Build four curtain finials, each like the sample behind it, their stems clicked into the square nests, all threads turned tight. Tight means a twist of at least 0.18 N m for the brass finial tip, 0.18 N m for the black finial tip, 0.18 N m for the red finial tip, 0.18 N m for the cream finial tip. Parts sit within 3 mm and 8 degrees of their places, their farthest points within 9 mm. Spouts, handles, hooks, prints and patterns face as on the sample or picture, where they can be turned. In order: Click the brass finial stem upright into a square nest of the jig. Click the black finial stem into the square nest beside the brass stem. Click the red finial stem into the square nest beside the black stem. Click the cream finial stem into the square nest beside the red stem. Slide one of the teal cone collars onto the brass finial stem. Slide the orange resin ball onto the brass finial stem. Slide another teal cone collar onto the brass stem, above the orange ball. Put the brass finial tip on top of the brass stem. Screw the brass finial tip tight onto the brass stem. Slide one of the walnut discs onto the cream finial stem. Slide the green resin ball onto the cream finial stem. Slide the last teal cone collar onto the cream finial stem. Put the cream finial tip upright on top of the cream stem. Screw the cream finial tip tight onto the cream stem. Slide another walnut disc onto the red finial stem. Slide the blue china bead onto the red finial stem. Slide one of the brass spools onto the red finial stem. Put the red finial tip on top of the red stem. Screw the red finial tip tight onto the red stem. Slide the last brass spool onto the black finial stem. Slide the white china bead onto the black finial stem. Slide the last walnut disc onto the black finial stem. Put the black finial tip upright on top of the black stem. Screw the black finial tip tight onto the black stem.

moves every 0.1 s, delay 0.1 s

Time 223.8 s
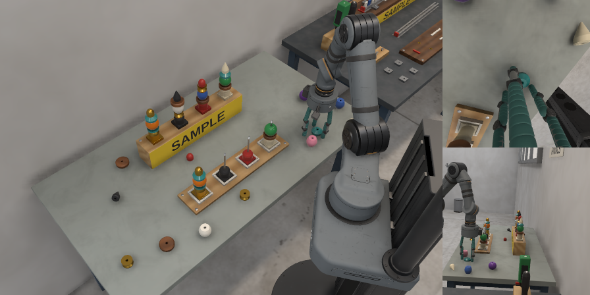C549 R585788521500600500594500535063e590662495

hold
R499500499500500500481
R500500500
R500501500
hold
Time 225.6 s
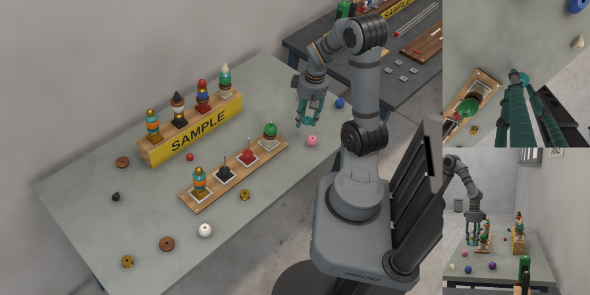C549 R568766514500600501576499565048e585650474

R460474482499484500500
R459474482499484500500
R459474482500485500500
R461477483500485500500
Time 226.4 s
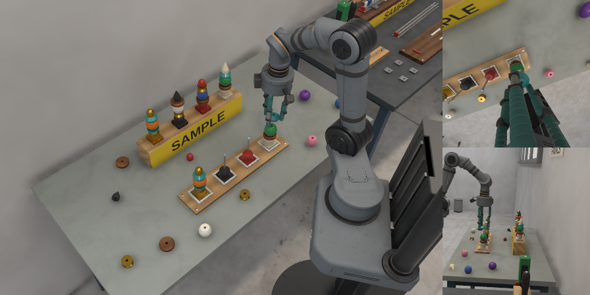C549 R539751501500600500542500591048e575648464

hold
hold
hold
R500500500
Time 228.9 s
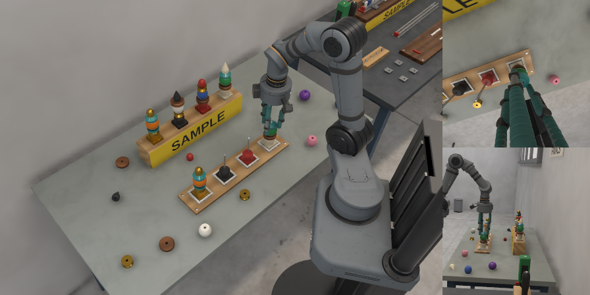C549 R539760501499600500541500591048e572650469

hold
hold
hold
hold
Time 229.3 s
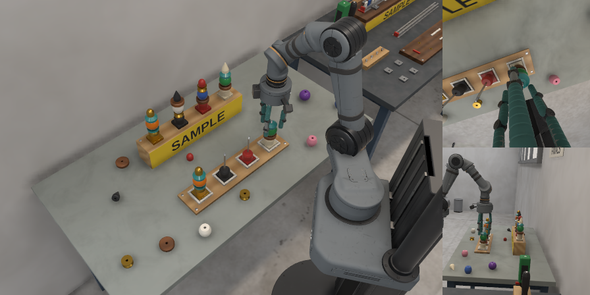C549 R539761501499600500541500591060e571650469

hold
R500496500
R502483500498499501500
R508476503495498502500
R525485510493498502500
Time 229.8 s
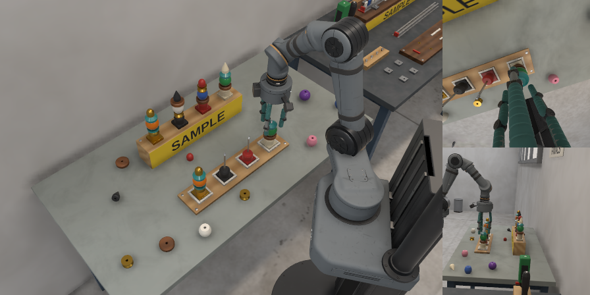C549 R540756502498600498540502592060e575649468

R539499516492497502500
R545508519492497502500
R546511520493497502500
R545512519494497502500
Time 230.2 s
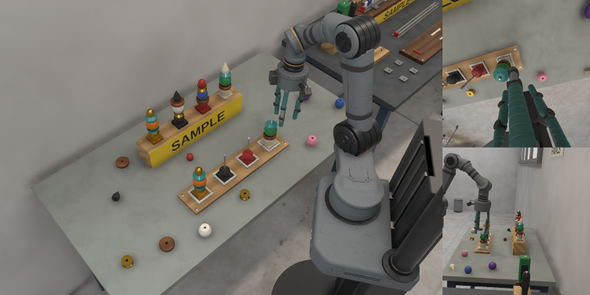C549 R556756509496599486536514592060e584651476

R546513519494497502500
R546512519494497502500
R545512519494497502500
R545512518494497502500
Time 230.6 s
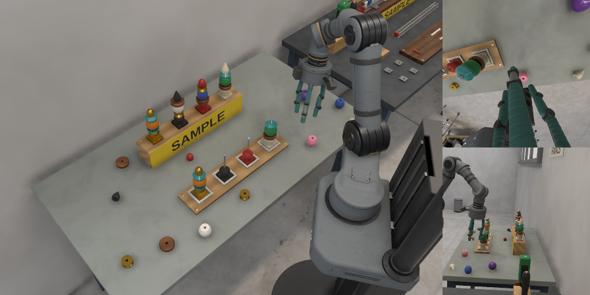C549 R574760516493597477531524592060e591656485

R545512518494497501500
R545512519494497501500e519522529
R545512519494497502500
R544512519494497502500
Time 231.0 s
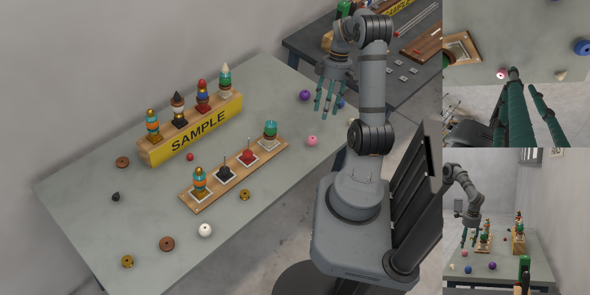C549 R596766525491594466526535590060e603668502

R546512519494497501500
R546512519494497501500
R542512519494497501500
R535510516496498501500
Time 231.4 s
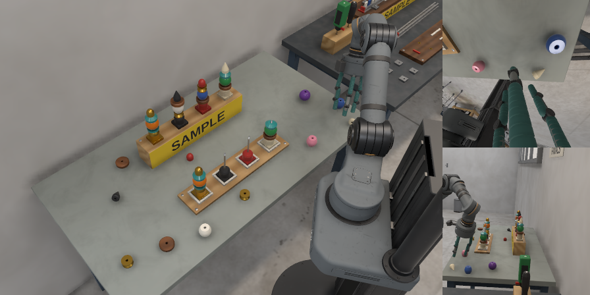C549 R614771532490590457521544587060e612681511

R529508513497498501500
R521505509497498500500
R510503505499499500500
hold
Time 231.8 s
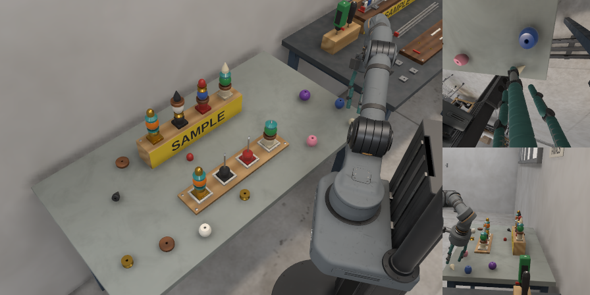C549 R628774538489586451518550584060e620702518

hold
hold
hold
hold
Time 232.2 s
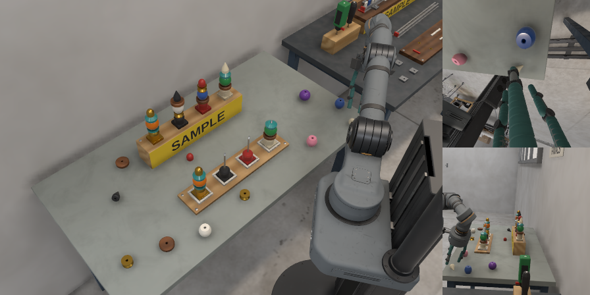C549 R628774538489587451518550585060e620702518

hold
R493502491500506500484e494480497
R486505483500511500500e492466492
R485512484500509500500
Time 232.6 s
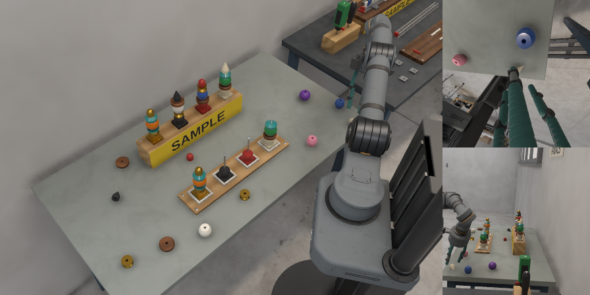C549 R626775536486587452523550583059e618694516

R493518490500504499500
R498522494
R498522496
R499514497
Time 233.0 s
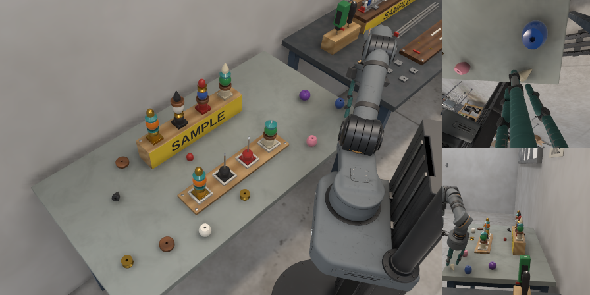C549 R623783531484587452528550582044e617694516

hold
hold
hold
hold
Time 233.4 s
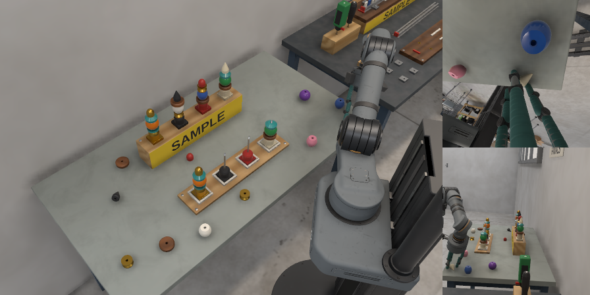C549 R622786531484587453528550582044e617694516

hold
R500500500500500500485
hold
hold
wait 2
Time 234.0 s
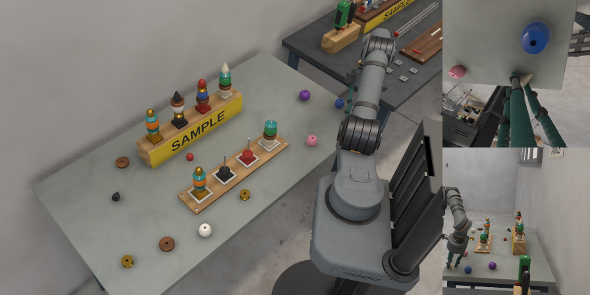C549 R622786531484587453528550582031e617694516

hold
R496495500500502500500
R489486499500505500500
R477484497500507500500
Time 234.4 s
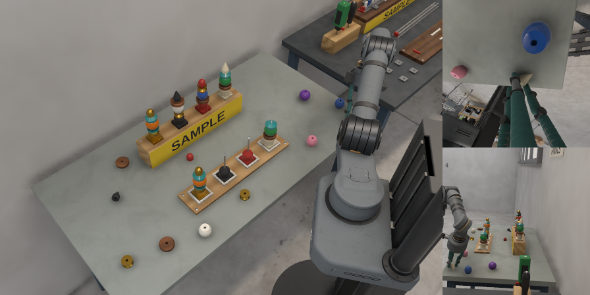C549 R620783531483587453531550581031e616692516

R462490495500508500500
R452497494500509500500
R450500494500510500500
R451500494499510501500
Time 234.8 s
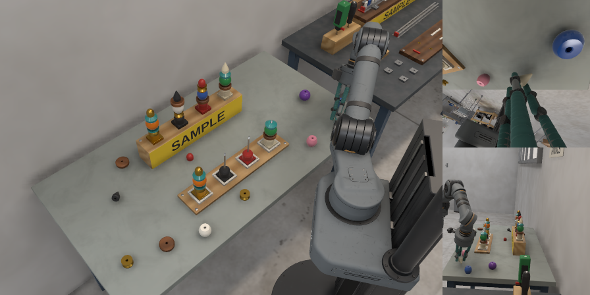C549 R604781529477587456540549577031e608685514

R452499493499509501500
R452499494500509500500
R451499494500509500500
R457502494500509500500
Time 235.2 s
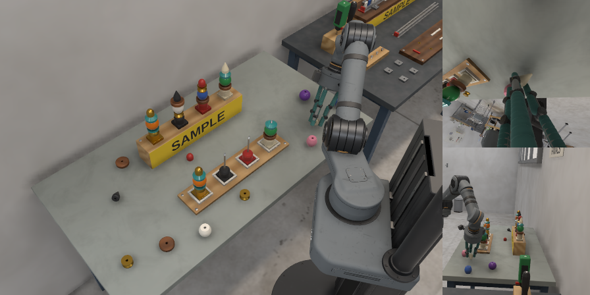C549 R580781525470587460552550569031e593678511

R468508496500508500500
R481511498500505501500
R492509500500502501500
R499506500
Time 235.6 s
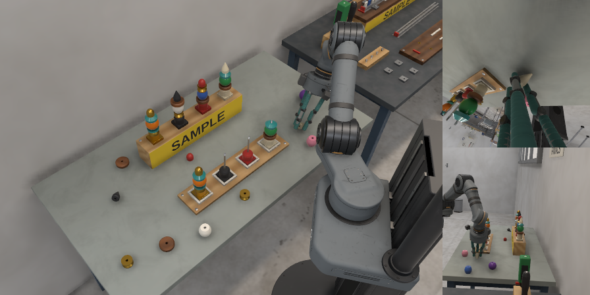C549 R570785524467587462557550565031e588679511

R501504500
R501502500497500503500
R501500501492500507500
R502500502489500510500
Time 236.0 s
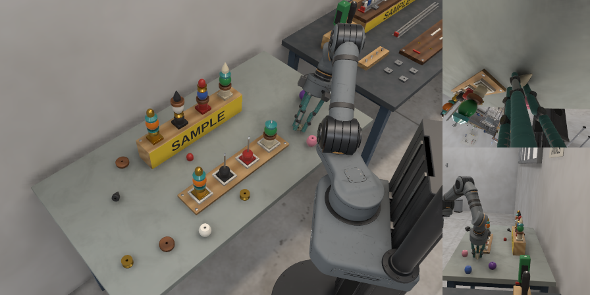C549 R570785524463583457554556562031e591683514

R502500502488500512500
R501500502487500512500
R501500501487501511500
R501500501487500511500
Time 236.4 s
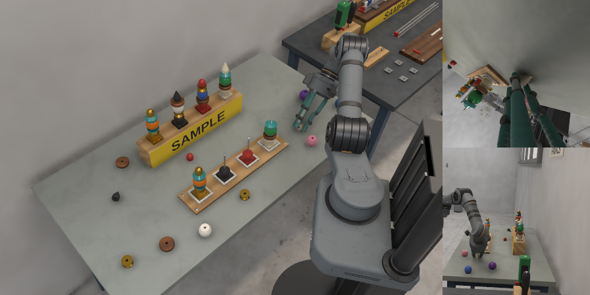C549 R571785525450565443543576549031e600701522

R502500502488500512500
R501500501
R500498500503500498500
R497497498511500490500
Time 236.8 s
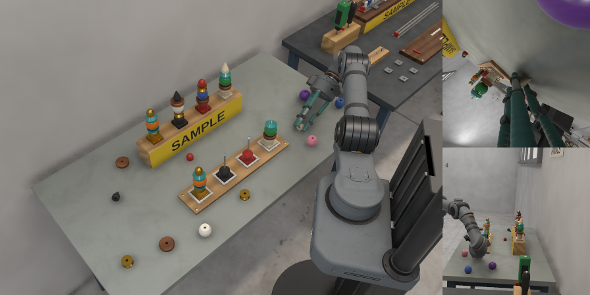C549 R572785525445556437537583542031e603711523

R496497498513501488500
R498497498513501488500
R500498499513500488500
R500499499513499488500
